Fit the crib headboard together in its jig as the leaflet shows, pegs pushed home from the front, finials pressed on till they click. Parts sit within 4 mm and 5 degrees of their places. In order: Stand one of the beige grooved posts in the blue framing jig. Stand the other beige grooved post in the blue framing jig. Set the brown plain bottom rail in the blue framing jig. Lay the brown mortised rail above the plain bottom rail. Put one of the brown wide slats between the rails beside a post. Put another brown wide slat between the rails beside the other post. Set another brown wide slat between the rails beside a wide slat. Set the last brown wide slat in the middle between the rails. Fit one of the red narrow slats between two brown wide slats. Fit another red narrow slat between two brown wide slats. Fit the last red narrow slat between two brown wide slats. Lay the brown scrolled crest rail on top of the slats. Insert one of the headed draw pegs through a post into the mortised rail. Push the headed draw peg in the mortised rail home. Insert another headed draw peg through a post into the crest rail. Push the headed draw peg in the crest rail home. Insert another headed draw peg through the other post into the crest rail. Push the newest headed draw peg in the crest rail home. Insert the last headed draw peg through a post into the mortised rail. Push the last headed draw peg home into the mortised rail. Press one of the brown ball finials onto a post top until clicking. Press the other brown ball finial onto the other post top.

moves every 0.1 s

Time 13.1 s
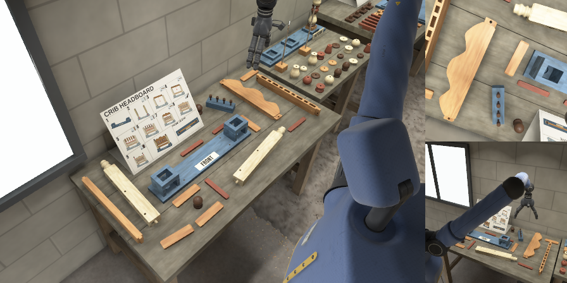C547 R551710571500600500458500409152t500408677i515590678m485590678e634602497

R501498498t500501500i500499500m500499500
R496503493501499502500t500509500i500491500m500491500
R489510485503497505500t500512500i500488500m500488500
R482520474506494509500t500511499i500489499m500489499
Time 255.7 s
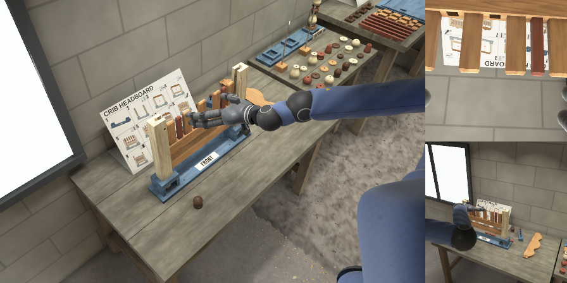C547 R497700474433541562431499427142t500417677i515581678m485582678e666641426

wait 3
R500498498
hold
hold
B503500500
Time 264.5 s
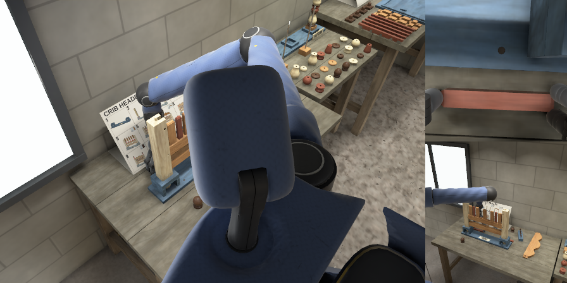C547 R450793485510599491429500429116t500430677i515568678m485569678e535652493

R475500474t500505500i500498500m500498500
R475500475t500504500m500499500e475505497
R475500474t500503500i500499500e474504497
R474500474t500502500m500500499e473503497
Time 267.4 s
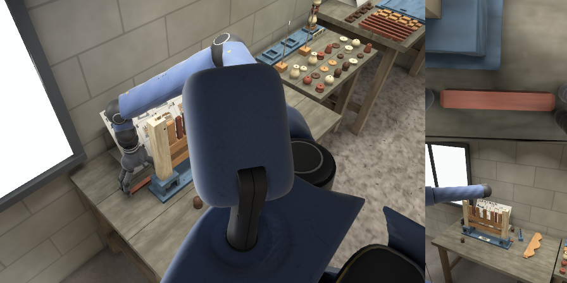C547 R429793463510599490429500430137t500419676i515579678m485580678e513655490

Rm500502500
hold
hold
Rm500499500
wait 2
R500495498
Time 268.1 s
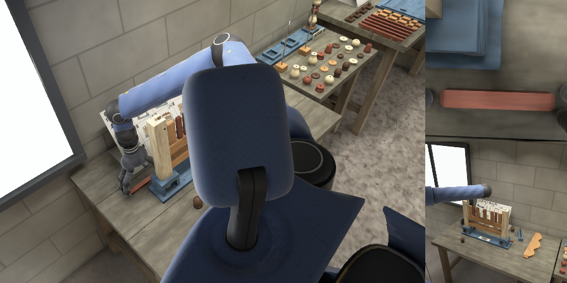C547 R429793463510599490429500430138t500419676i515580678m485580678e514655490

R500489498
R500484499
R500483499
R501487499
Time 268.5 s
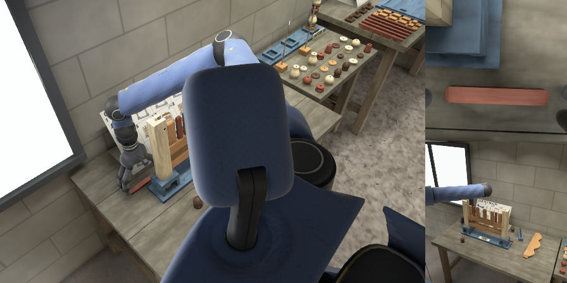C547 R429788463510599490429500430138t500419676i515580678m485580678e515653490

hold
hold
hold
R490492491501504500500t500509501i500492500m500492500
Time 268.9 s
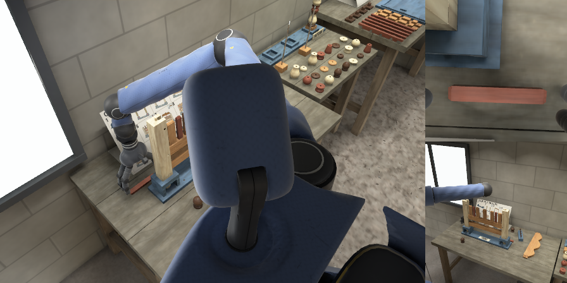C547 R429786463510599490429500430138t500419676i515580678m485580678e515652490

R480485482502509501500t500512501i500488500m500488500
R468476473502514501500t500511500i500488500m500488500e477495496
R462472468503517500500t500506500i500488500m500488500e466490493
R455468463503519500500t500504500i500488500m500488500e458479490
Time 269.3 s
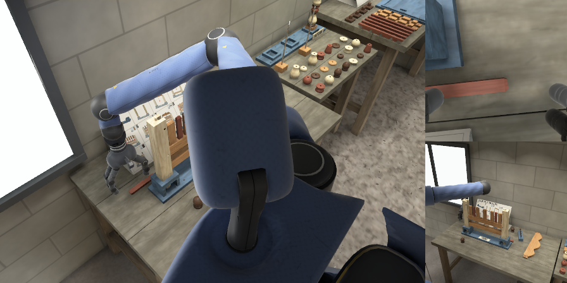C547 R417778454507599492417502444112t500431677i515566678m485566678e506650489

R454467461503520501500t500504500i500488500m500488500e456476488
R456469463503520501500t500507500i500488500m500488500e454470486
R460471467503518501500t500509500i500488500m500488500e458474485
R469478474502514501500t500509500i500488500m500488500
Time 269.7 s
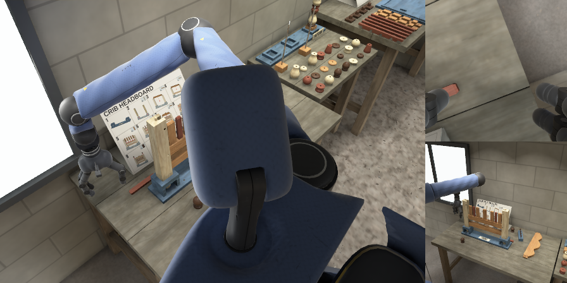C547 R399766439504600495405503469090t500438677i515551678m485551678e487638482

R479484481501510501500t500509500i500488500m500488500
R490491490t500509500i500488500m500488500
R497496496500502500500t500509500i500488500m500488500
Rt500511500i500488500m500488500
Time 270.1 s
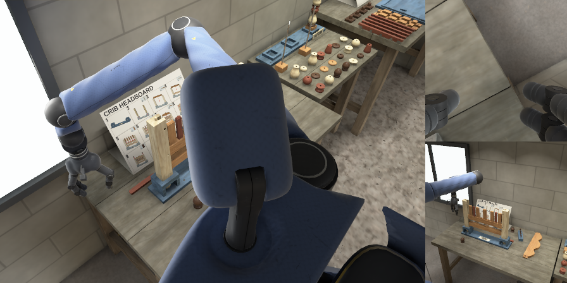C547 R393762434503600496402502478064t500450677i515536678m485536678e482637480

Rt500512500i500494500m500494500
Rt500512500i500495500m500495500
Rt500512500i500496500m500496500
Rt500505500i500499500m500499500
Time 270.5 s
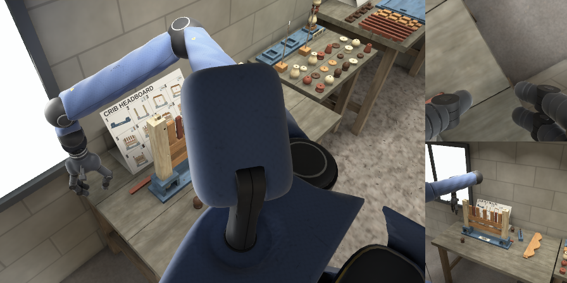C547 R393762434503600495402502478041t500464677i515528678m485528678e482637480

R501499499t500503499i500496499m500496499
Rt500504500i500499500m500499500
Rt500503500i500499500m500499500
Rt500505499i500497500m500497500
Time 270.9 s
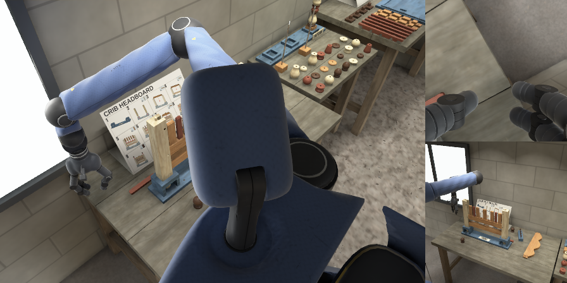C547 R394762434503600495402502478034t500470677i515526678m485526678e482637480

Rt500501500i500499500m500499500
Rt500504499i500497499m500497499 B498502497
Rt500501500i500501500m500501500 B493509488
B485518474
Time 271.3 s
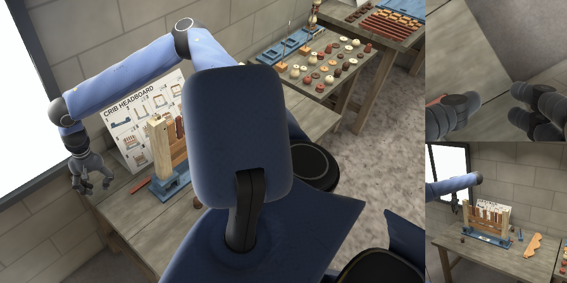C547 R397763434504600495402503481029t500473676i515524678m485524677e484637479

B477528460
B470537448
B465544438
B462549431
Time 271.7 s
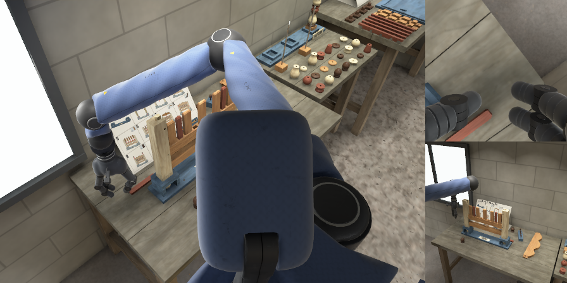C547 R419762430503600495400502496030t500472676i515525678m485525678e510637463

B460553427
B459554425
B460552426
B463548432
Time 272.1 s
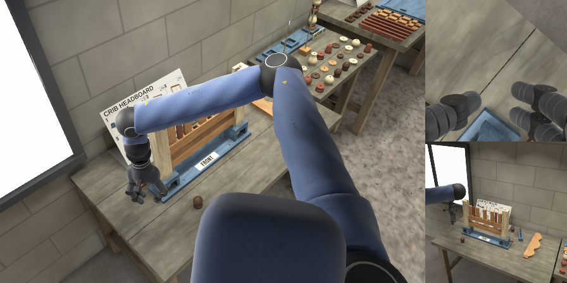C547 R448762421501600494402502517030t500472676i515525678m485525678e543637435

B466544438
B471536449
B477527461
B485518475
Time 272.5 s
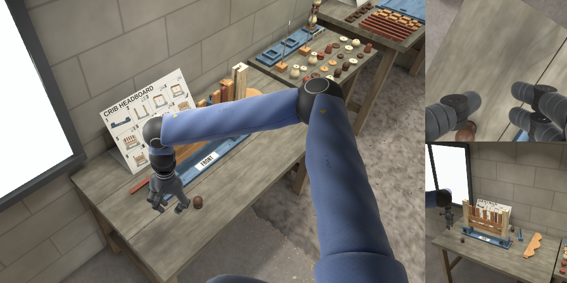C547 R465762412501600494405502531030t500472676i515525678m485525678e564637409

B494508488
hold
hold
hold
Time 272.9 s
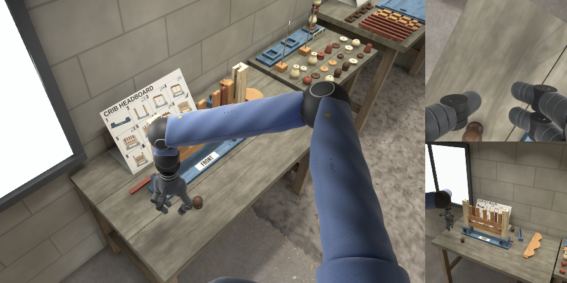C547 R467763412500600494405502532030t500472676i515525678m485525678e566637406

hold
R488498505501505500500
R477502515502511500500
R464506526503516500500
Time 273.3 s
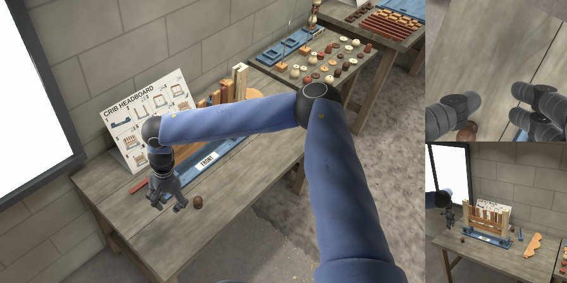C547 R460763416500600496409502541030t500472676i515525678m485525678e562638406

R455508533503519500500e455512502
R451510539503519500500e449513501
R452513542504516500500e446516498
R456519545503512501500e446521496
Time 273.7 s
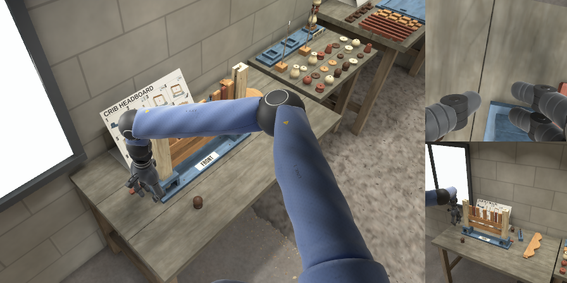C547 R441769433500600499422501562030t500472676i515525678m485525678e542644406

R459518547503508501500e443517493
R463521545503506501500
R466519541503504501500
R474514533502503501500
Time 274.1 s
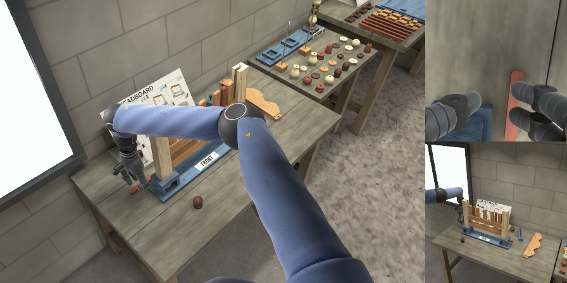C547 R425777451499600500427499568030t500472676i515525678m485525678e518651402

R482509522502502500500
R491504511
hold
hold
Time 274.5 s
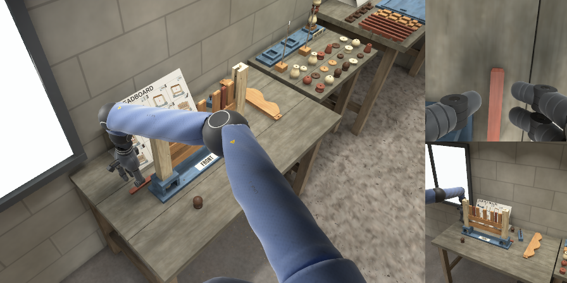C547 R422779455499600501428499569030t500472676i515525678m485525678e509655399

hold
hold
R499499499
R499504499
R499514499
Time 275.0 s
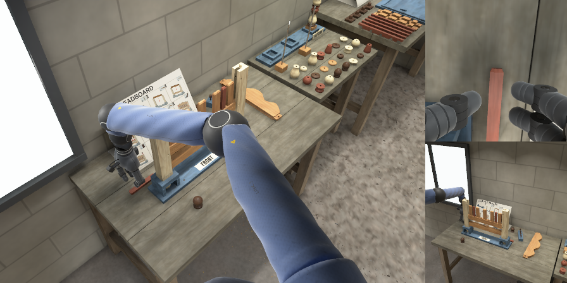C547 R422780455499600501428498569030t500472676i515525678m485525678e509655399

R499522498
R498526497
R498522498
R499516498
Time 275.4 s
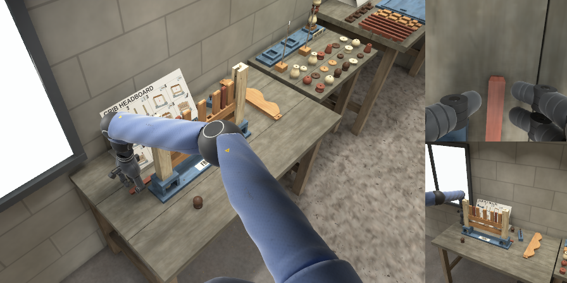C547 R421790455499600501428499569030t500472676i515525678m485525678e506662397

R500509499e493508495
R500506499e494506495
R500504498e493506496
Re495506496
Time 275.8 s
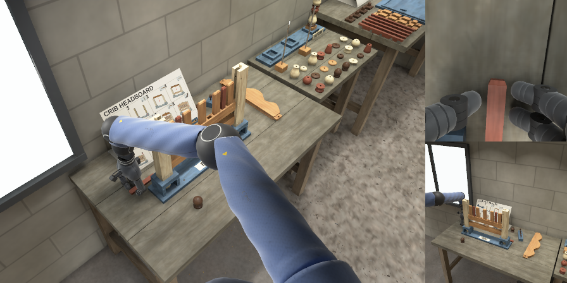C547 R421793455499600501428498569030t500472676i515525678m485525678e505664396

R499502499t500500501
R499502499
hold
Rt500507500i500492500m500493500
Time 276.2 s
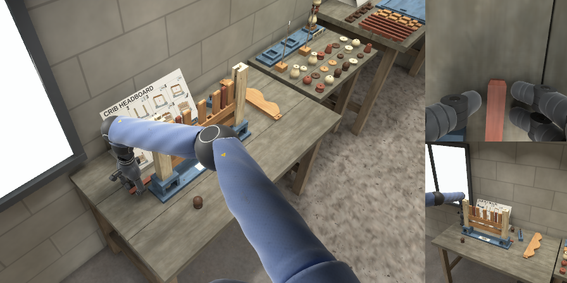C547 R421793455500600501428499569030t500472676i515525678m485525678e504664396

Rt500501500i500499500m500500501
Rt500506498i500496499m500496499
Rt500512496i500493497m500492497
Rt500516495i500490497m500489496
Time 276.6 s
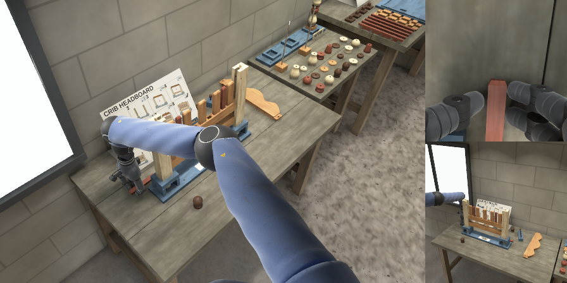C547 R421794455500600501428499569019t500478675i515520677m485520677e503664396

hold
Ri500493498
Ri500492498m500492498
R500494498
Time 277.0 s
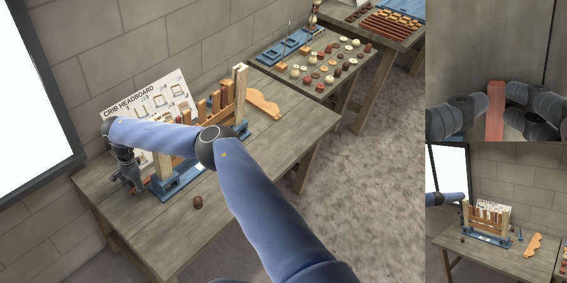C547 R421794455499600501428499569015t500481674i515518677m485518676e504664396

R500482498
R501469496501501501500t500510497
R503460491501502502500e524475510
R507460482502504504500
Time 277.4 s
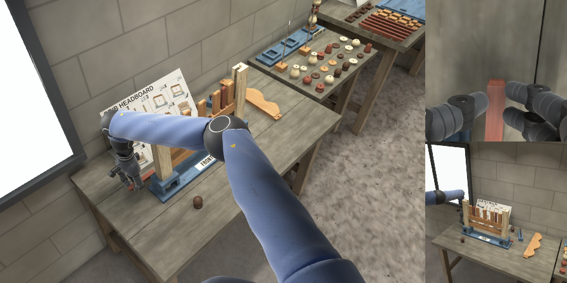C547 R422784454498600502429497570015t500481675i515518677m485518677e512657400

R511463472503506505500t500511496i500491497m500491497
R515467465503507507500
R516466460504508508500e563488509
R518465456504509509500t500509497e562490506
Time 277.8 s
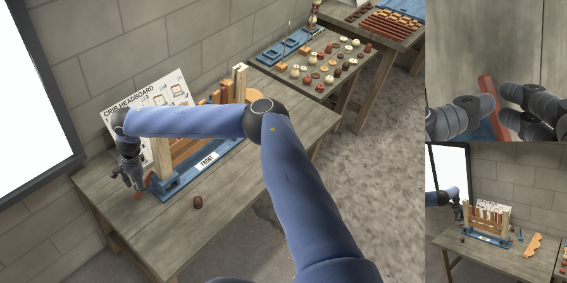C547 R428769441489599509437486576000t500490672i515511675m485511675e536649406

R518463451504510510500t500504499i500496499m500496499e561492503
R518466455504509509500t500492504i500506503m500506503e552495500
R510480473502505505500t500491506i500506504m500506504e528497500
R502493491t500496503i500504502m500503502
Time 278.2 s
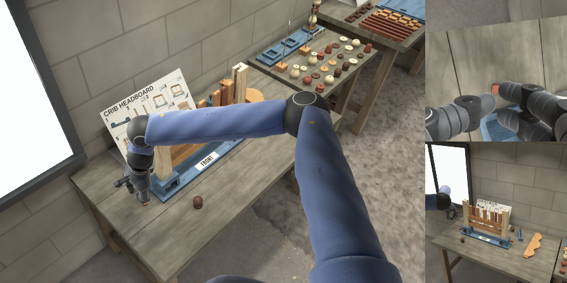C547 R434756425478596517449474582005t500486675i515513676m485513677e557645407

Rt500496502i500503502m500503502
Rt500498501i500501501m500501501
hold
R500498498
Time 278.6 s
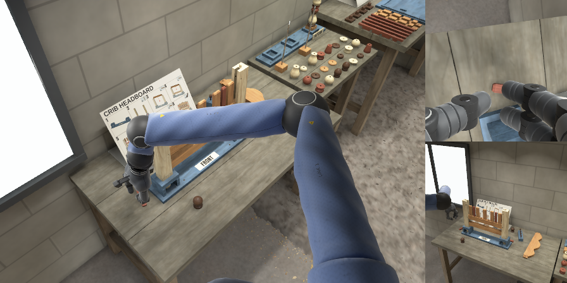C547 R434757425479596516449475582010t500483677i515515678m485515678e557645407

R500500499500499500500t500496500i500504500m500504500
R499508503501494498500t500490500i500511500m500511500
R498518507501488497500m500510500
R496528511501482495500
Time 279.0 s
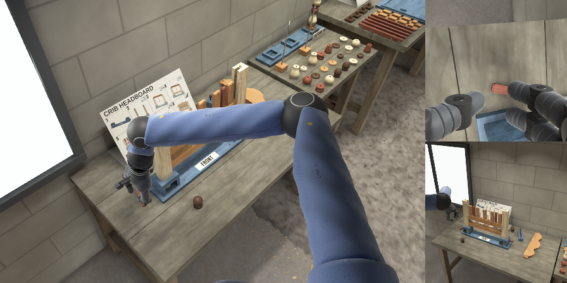C547 R434760427479597515441476577026t500475677i515523678m485524678e555647407

R497535515501477493500e476509500
R494533518502473492500e469506500
R491527519502471493500e467502499
R488517520502471493500
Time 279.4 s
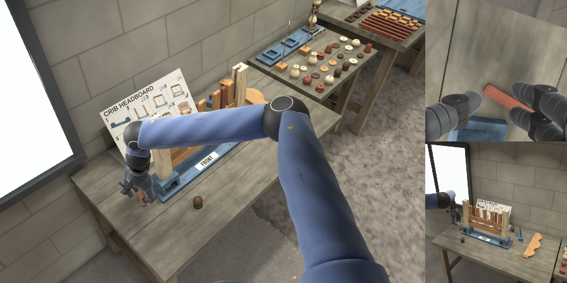C547 R432775434485598510415482550031t500473677i515526678m485526678e544649406

R485505523501471494500
R482497523500470494500
R481490525500471494500
R483490526500470494500e449488492
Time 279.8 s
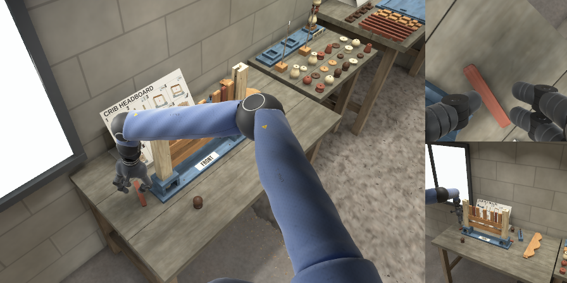C547 R425775444490599504401490510031t500473677i515526678m485526678e527645404

R487495528500471494500e448493489
R495504528500472495500e455501488
R502511526499475496500e459509489
R505513521499480497500
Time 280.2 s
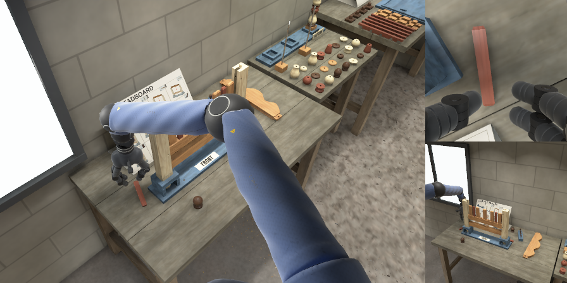C547 R422777456496600500405497470031t500473677i515526678m485526678e509643400

R504508514500486498500
R502504506501493499500
hold
R500499499
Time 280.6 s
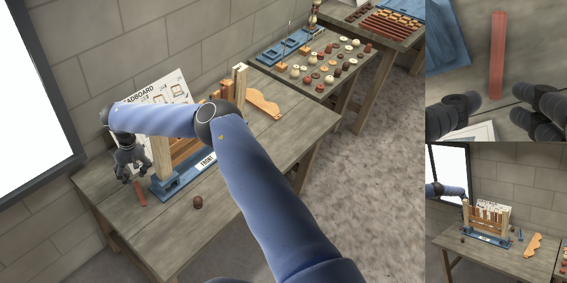C547 R423779460498600499409498458031t500473677i515526678m485526678e504645398

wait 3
R500499498
hold
R500499498
hold
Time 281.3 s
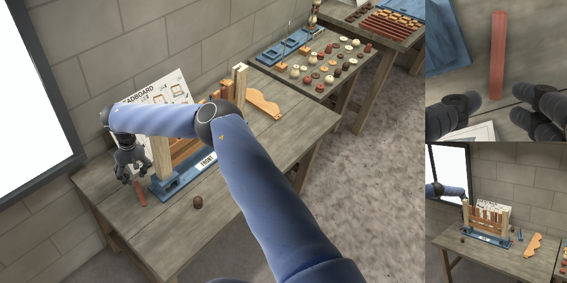C547 R423780460498600499409498458031t500473677i515526678m485526678e504645398

hold
R500508498
R500518499
R500526499500499500500
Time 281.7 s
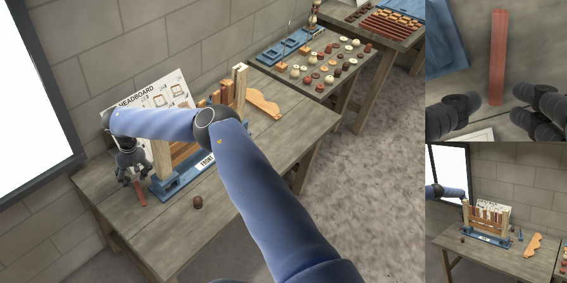C547 R423785460498600499409498458031t500473677i515526678m485526678e503648398

R499524500
R500519498e489526494
R500512498e492522495
R501508498e492518496
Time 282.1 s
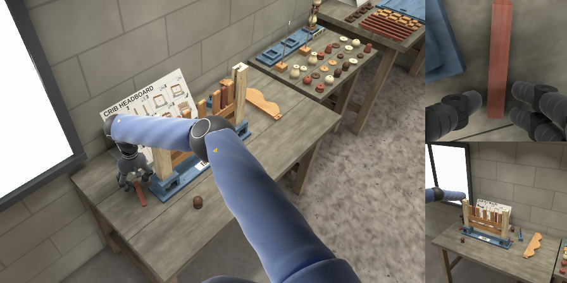C547 R423793460498600499409498458031t500473677i515526678m485526678e501656396

R500506499e492514496
R499503498500500500500e492508496
Rt500499500e492509497
hold
